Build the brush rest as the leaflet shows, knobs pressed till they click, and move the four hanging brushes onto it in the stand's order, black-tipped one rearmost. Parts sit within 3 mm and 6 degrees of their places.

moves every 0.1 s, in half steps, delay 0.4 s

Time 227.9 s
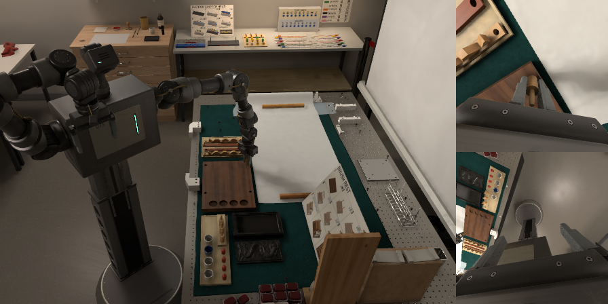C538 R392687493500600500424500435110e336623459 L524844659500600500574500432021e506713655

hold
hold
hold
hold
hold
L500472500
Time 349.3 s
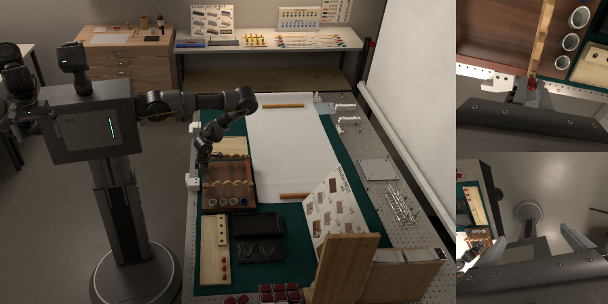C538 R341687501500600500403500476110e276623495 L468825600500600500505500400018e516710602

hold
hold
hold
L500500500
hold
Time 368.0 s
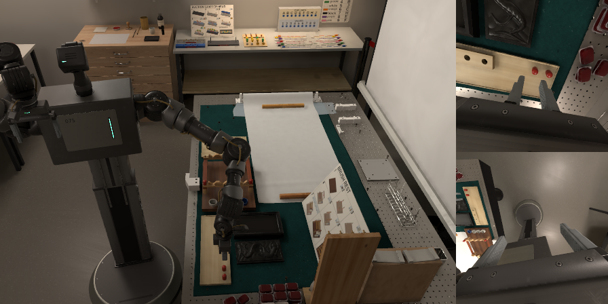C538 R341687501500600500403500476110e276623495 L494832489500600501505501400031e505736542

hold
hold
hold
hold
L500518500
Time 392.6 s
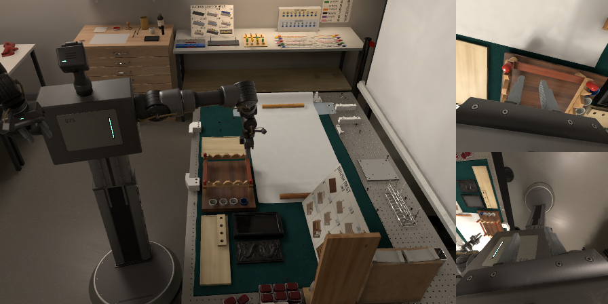C538 R342687501516596523406522475043e266633488 L523819641501600500506500400031e516702603

R495496497526496483500 L489498394500498500500
R495494497522498484500 L490498392500498500500
R496492499524498482500 L492498392
R496490501529496479500 L493498394500498500500
R494486499533494478500 L491498396500496500500
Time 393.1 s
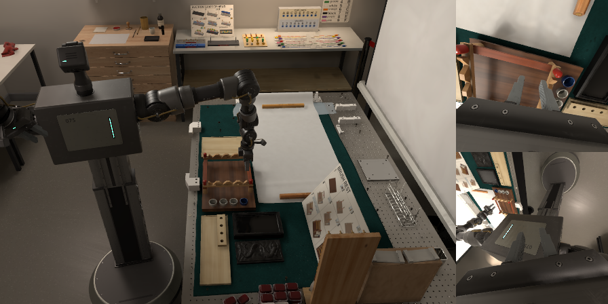C538 R342686502533581548413546481031e254650479 L521818615500600500507500400031e516688599

R491486496533494478500 L489498394
R491486496528494481500 L488498391
R493490496524496484500 L485498393500498500500
R494488499524494484500 L483498394
R494484499528492483500 L481498396500498502500
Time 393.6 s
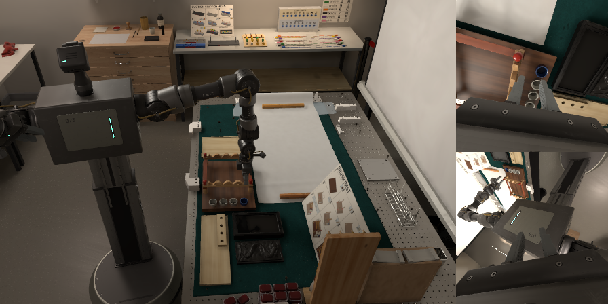C538 R341684501542562566422562490031e247665474 L519818589501600500509500400031e516685597

R488482498531490480500 L476498397500498502500
R485482493533488478500 L470496396500498500500
R485484493528488481500 L464494397500498500500
R487486493524490484500 L459494400500498500500
R489486496522490484500 L457494403500498500500
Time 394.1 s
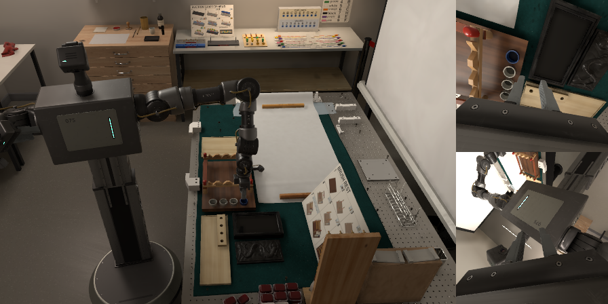C538 R339680501545540580432574501031e243681471 L515817564500600500511500401031e517692596

R487484495524488482500 L452494406500496500500
R481484492527486479500 L448492408
R474484487529486477500 L441492410e488580422
R473488484529486477500 L435492411502498500500e488558408
R475490485524488481500 L431490416e490532400
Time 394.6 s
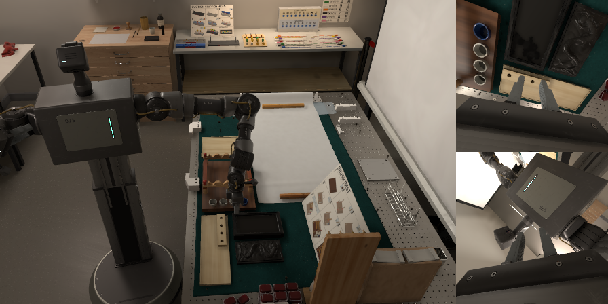C538 R335677499542515589444582513031e243698468 L506815539500600499513499401031e518712592

R476494487520488482500 L428490422500498498500e488518398
R476494489520490482500 L426488425500498498500e485510395
R471496484523490478500 L422488431500498500500e481500394
R462498478528490475500 L418488432e477494393
R458502475528490473500 L415488436500498500500e471488392
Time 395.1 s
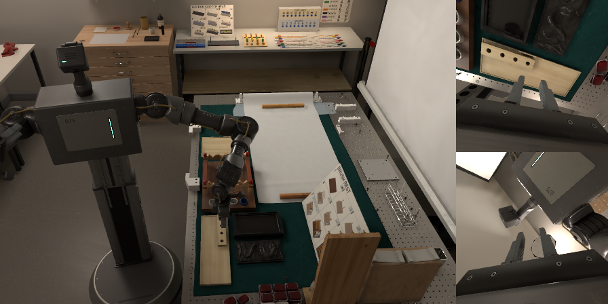C538 R330673496533489594456586525031e249719467 L491813518500600500515500401031e515729573

R460504475526490475500 L413486439500496500500e465484393
R464506478521492478500 L409486445e461476394
R467506481520494482500 L407486448e453468390
R461510480522494480500 L406486452500498500500e445458389
R452514474528492475500 L403484454e439452391
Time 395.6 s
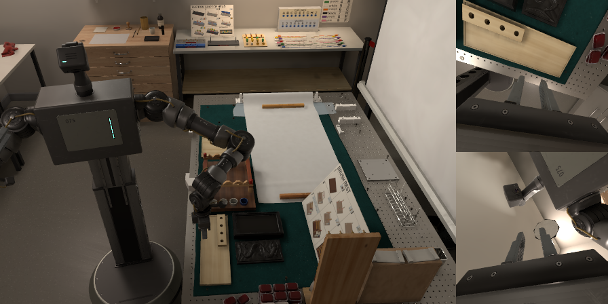C538 R321673491521465591470587540031e259742470 L471811501500600500517499401031e510729547

R443520468531492470500 L401484457e434446396
R440522465531492470500 L401484457502498502500e423446400
R440526465530492472500 L404484462e417442407
R441526467530492474500 L411486465500498500500e422462425
R450522473525494477500 L428488473500498500500e436480446
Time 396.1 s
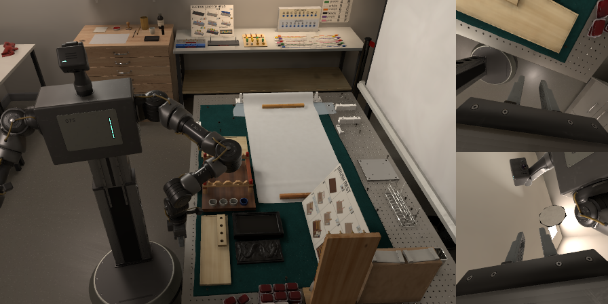C538 R311675485509445583484582556031e273761477 L449807489501600499519499402031e498721521

R463516482518496483500 L447492481
R482508490510498490500 L472494488
hold
hold
hold
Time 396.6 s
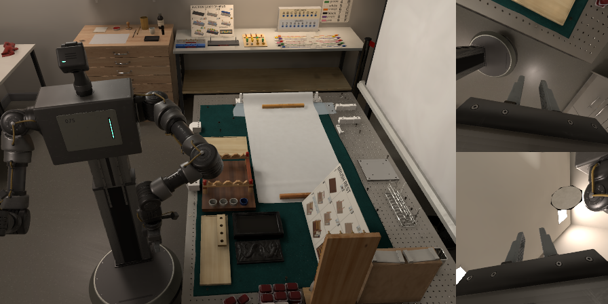C538 R298681478491427568497568573031e292777490 L428804480501600500520500402031e480710500

R500500502
hold
hold
B501500503
B502500508
B503500515
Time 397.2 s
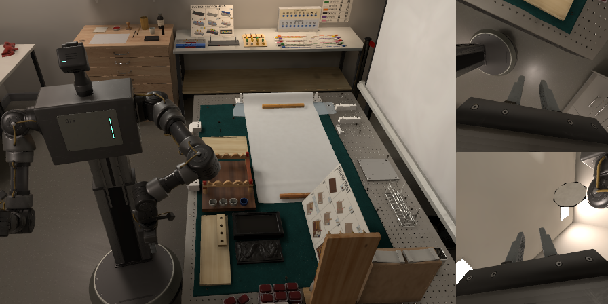C538 R296682477489425565498566575031e296779491 L425804479500600500520500402031e477710498

B504500521
B505500527
L502500502 B507500533
R502500500500498500500 B508500538
B509500544
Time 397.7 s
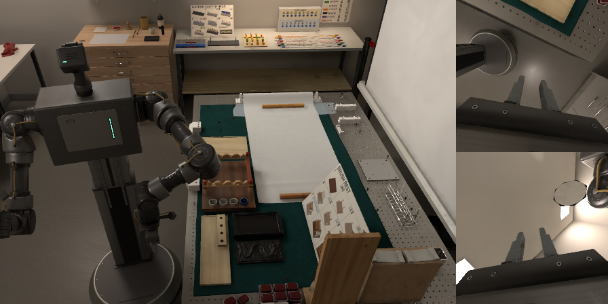C538 R298682475487425565497566575031e298779489 L428803480500600500523500403031e479710500

R504500499 B510501549
B512501554
L502500500 B513501559
B513501563
B514501566
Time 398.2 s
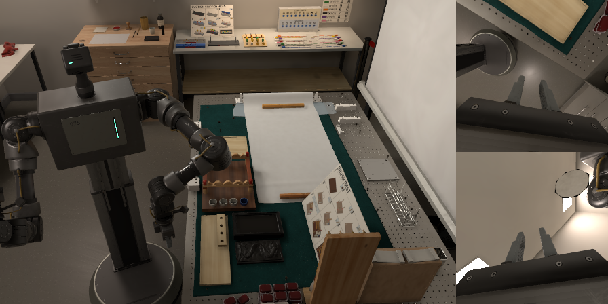C538 R314682464478425563487566574031e311779479 L441803487500600500535500406031e489710513

B515501571
L502500502 B516501575
R502498500 B516501578
B517501580
L500500502 B517502582
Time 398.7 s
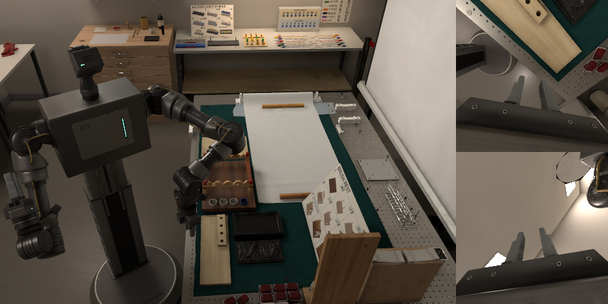C538 R343682451465425556471566569031e337779465 L462804501500600500555500416031e503710538

R500500502 B517502585
B518502586
B518502586
B518502587
B518502587
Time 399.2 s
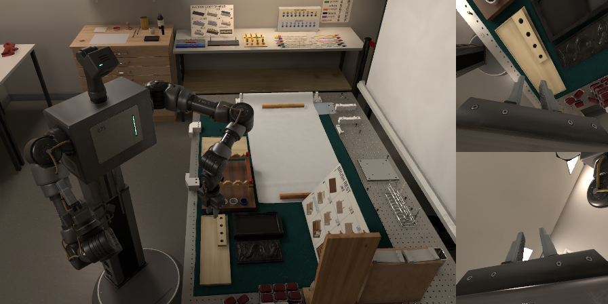C538 R383682444450425544452566558031e374779456 L483804526500600500577500436031e512710573

B518502586
B518502585
B517502584
B517502582
B517502582
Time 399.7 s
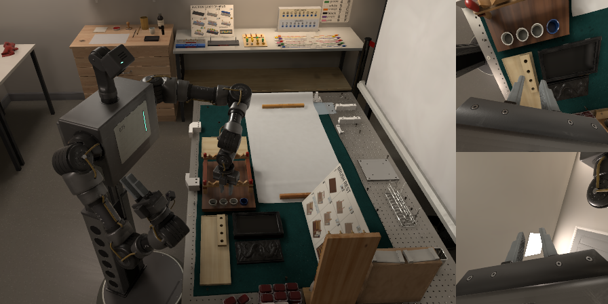C538 R429682450439425526436566539031e416779458 L497804560500600500593500464031e509710614

B516502577
B515502574
B515502570
B514502567
B513502564
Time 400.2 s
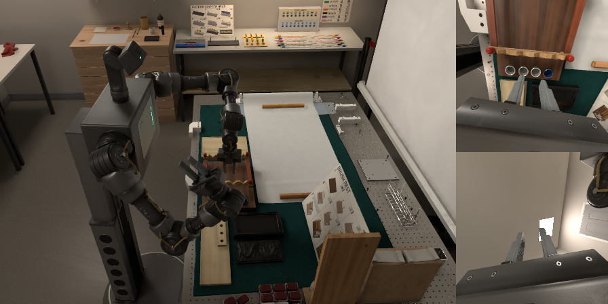C538 R469682470434425505427566518031e454779474 L499804595500600500600500494031e494710650

B512502560
B511502553
B510502550
R496500497 L500500498 B508502544
B507502540
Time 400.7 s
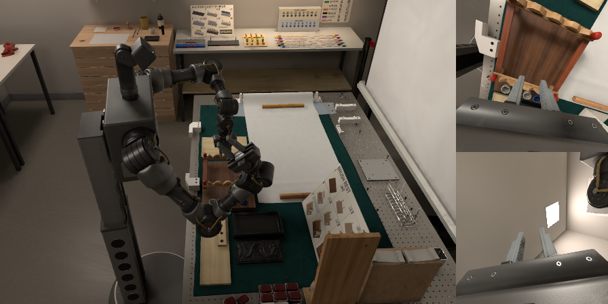C538 R496682495435425488425566498031e481779495 L493804624500600500598500520031e474710676

B507502535
B506501529
B504501521
R501500496 L500498498 B503501516
L501498496 B502501512
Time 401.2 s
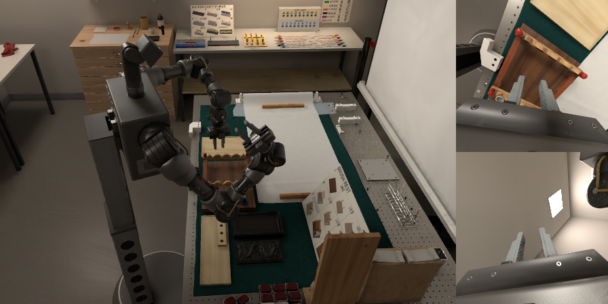C538 R510682516438425477426566485031e495779513 L484804642500600500593500537031e457710690

L501498496
hold
hold
R502502498 B500500500
R511508488505496507500
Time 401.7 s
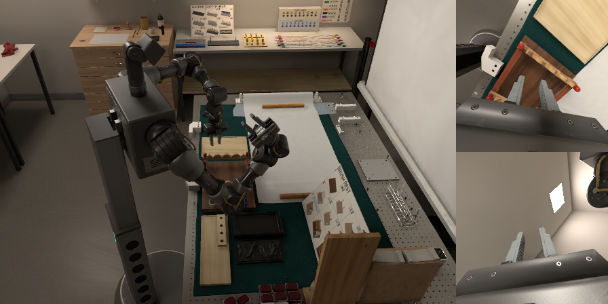C538 R515682525440425472428566480031e500779521 L480804649500600500590500544031e449710695

R524516474511494517500
R534524464516492524500
R537528459519490524500
R534528462518490522500
R532528466516490520500
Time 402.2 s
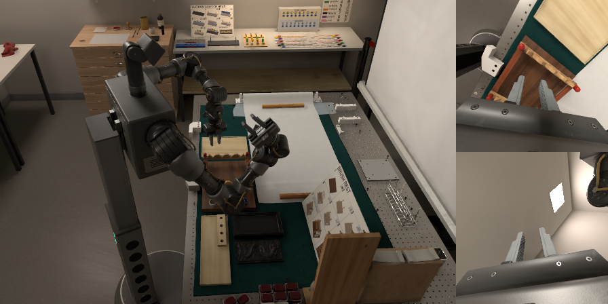C538 R515683524441425471427565479031e499779522 L480804649500600500590500544031e449710695

R531530468514490519500
R534536464516490520500
R534538462516490520500
R532538464517490518500
R532536466517492518500
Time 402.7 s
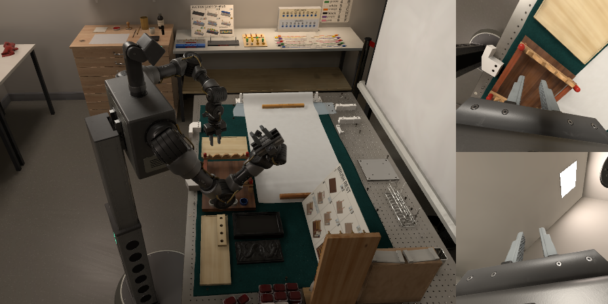C538 R523689515458420457418554482031e490782534 L480804649500600500590500544031e449710695

R531538468517492518500
R536542465517490518500
R539546461519490518500
R536544463517490518500e491498512
R533540468515492515500e496502501
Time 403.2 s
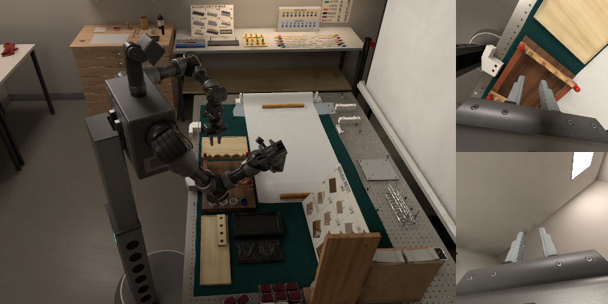C538 R532698507474421444411542481031e484782542 L480804649500600500590500544031e449710695

R534544466517492516500e496502501
R538550463519490518500e500500500
R538552463521490519500e499502496
R536550466519490516500e501500496
R533550470518492514500
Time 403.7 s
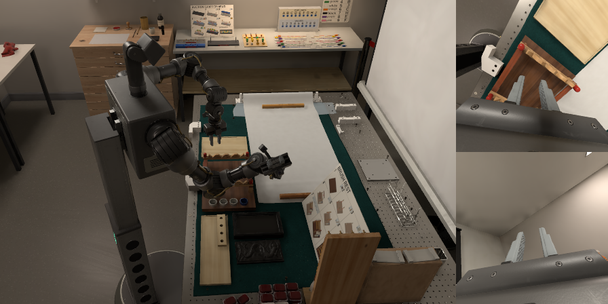C538 R540708498490427433407532479031e481782546 L480804649500600500590500544031e449710695

R535552470518492514500
R537558469519490516500
R537560469521490517500
R534558472521490517500e502500498
R530554474520492514500e506504489
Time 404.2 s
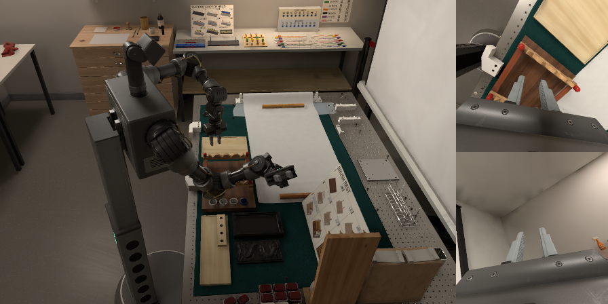C538 R549720490504437422405523476031e481782546 L480804649500600500590500544031e449710695

R532558474520492514500e506504489
R534566472521492515500
R533566476521492515500
R529562479520492514500
R526560481520492514500
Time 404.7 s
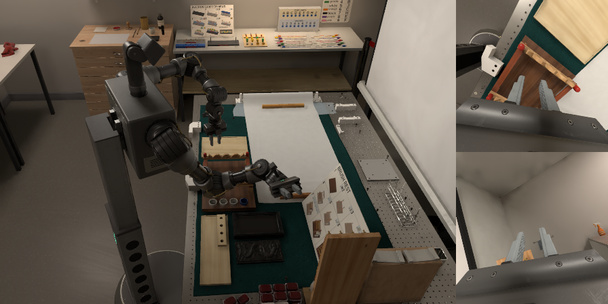C538 R557734483518452414405514472031e482782546 L480804649500600500590500544031e449710695

R527562479520492514500
R529566479521492515500
R529570479521492515500
R528564483522492513500
R525562487520492512500
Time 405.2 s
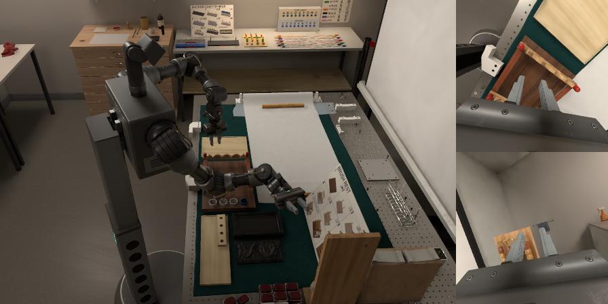C538 R565749477528469409406508468031e483781546 L480804649500600500590500544031e449710695

R527568487521492515500
R528582485525490517500
R525576487525492515500
R520560490520494512500
R511534494513496507500
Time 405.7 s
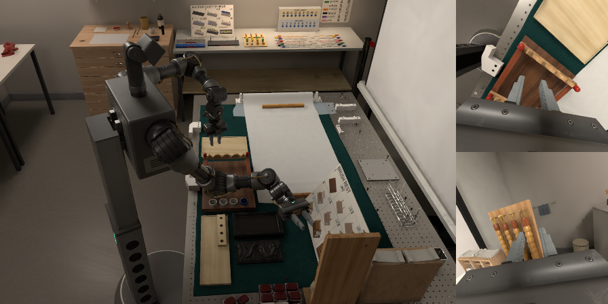C538 R572765473536488408407504463031e485780546 L480804649500600500590500544031e449710695

R504514499
hold
hold
hold
hold
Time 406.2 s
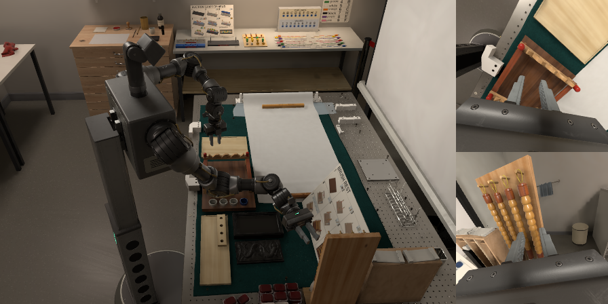C538 R577781470542508409409500458031e488779545 L480804649500600500590500544031e449710695

hold
R508500481
R516502462
R523504448
R523506448
R522506451
R519504457
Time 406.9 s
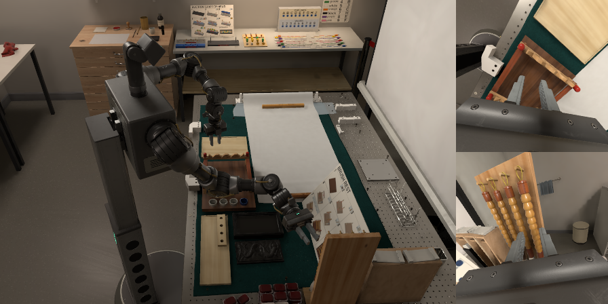C538 R578781470542509410409500458031e488780544 L480804649500600500590500544031e449710695

R516502464
R514502470
R508502479
hold
hold
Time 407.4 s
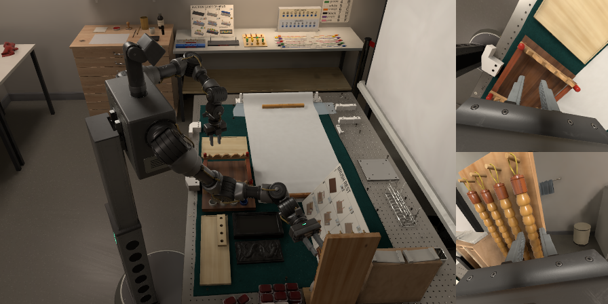C538 R583782457542509410409500458031e494779536 L480804649500600500590500544031e449710695

hold
hold
hold
R500500500500500502469
hold
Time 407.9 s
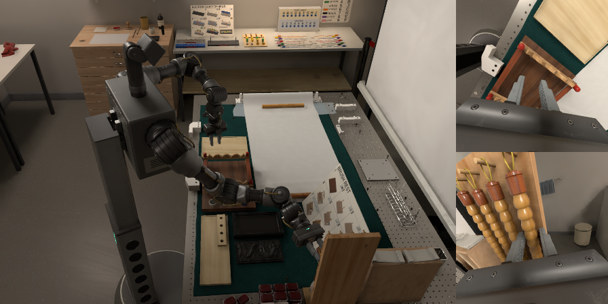C538 R585783453542509410409500458031e496779533 L480804649500600500590500544031e449710695

R500500500500500500500
hold
hold
hold
hold
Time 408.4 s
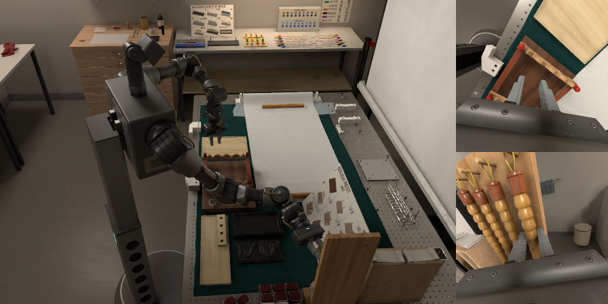C538 R585783453542509410409499458023e496779533 L480804649500600500590500544031e449710695

Re497506483
R500498500e498508471
R499496504e497508473 L501492494500500500506
R498492518 L506472483498498500500e514462491
R497484534e496500507 L513446468498494500500e524442481
R495472546e496494530 L519424455496492501500e532424472
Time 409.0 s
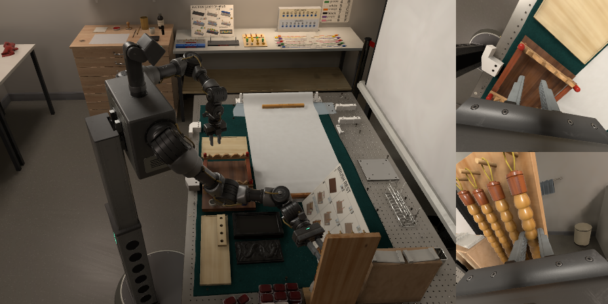C538 R585783453542509410409500458023e496779532 L480804649500600500590500544031e449710695

R492456549 L522412445495492503500e534414462
R488428551 L524404442495492503500e531412459
R480406549498500500500 L522402441496490501500e522420464
R470396555495498497500 L522402441494490501500e517414459
R462398566487496495500 L522402441494490501500e513412456
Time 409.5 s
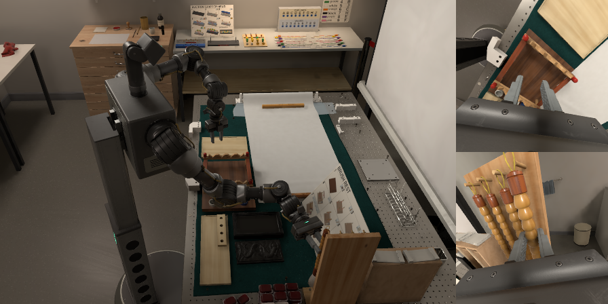C538 R584779460542509410409500458023e495780531 L483793642500600498588501547037e453701691

R451412580477492491500 L524402442496492501500e512420453
R443434588468490487500 L525402440496492501500e509434457
R438454591462486484500e406544499 L525402440495490503500e507440457
R438462593460486484500e411548465 L525402440493490503500e505440456
R437468595460484486500e420548445 L525404440494490501500e501440453
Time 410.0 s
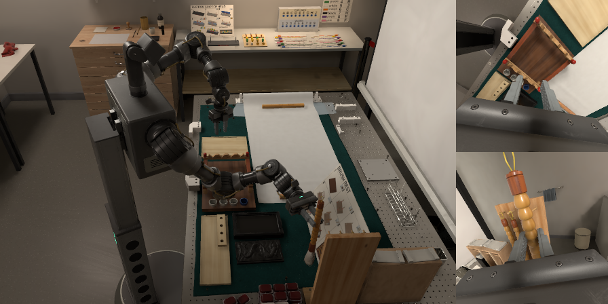C538 R578757474544504410410499456023e493778542 L489769628499600494584504554037e459679681

R437470595460484486500e425538450 L525404440494492501500e495426446
R437472595460484486500e424530462 L525404440496492501500e492426441
R435472599460484484500e425524468 L525402438496490501500e493434437
R434472601459484483500 L526406434494490501500e496448438
R434472601459484483500 L528412432494490501500
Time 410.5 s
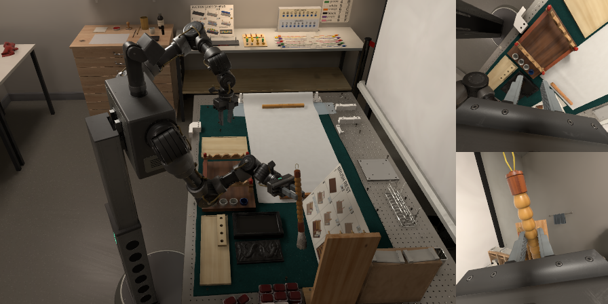C538 R563746497553473420416494446023e473787539 L495745614499599490579507560037e460664671

R437474599460486484500 L531420427494490501500
R437474599460486484500 L531434427496490501500
R436474601460484484500 L527458436496492501500e500472433
R434474603458482485500e466510448 L520478453498494502500e496478450
R432474604458482485500e477508444 L509492477e497488475
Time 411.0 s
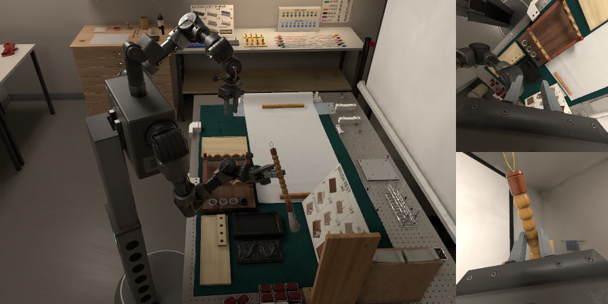C538 R548739521557444441422485439023e456793531 L501722598498599485574511566037e459649655

R432476604459484483500e492506441 Le499498496
R431476606460484484500e509504438
R431478606459484483500
R431478606459482483500
R432480602460482484500 L500500498
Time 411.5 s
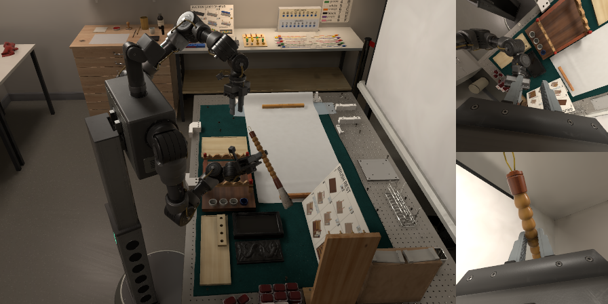C538 R532733544556423469428474436023e447795521 L506715586498599483571513570037e459643641

R430480604460482484500
R430482604460484484500
R432484604459484483500
R437484595462484486500
R450488575470486488500
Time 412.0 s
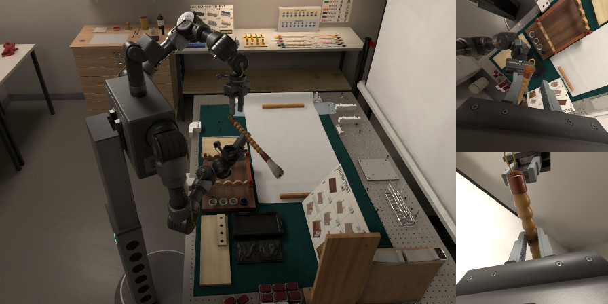C538 R516727569547412503433462437023e451796508 L506715586498599483571513570037e459643641

R465494552479490492500
R480498527487496495500
R492500511
hold
hold
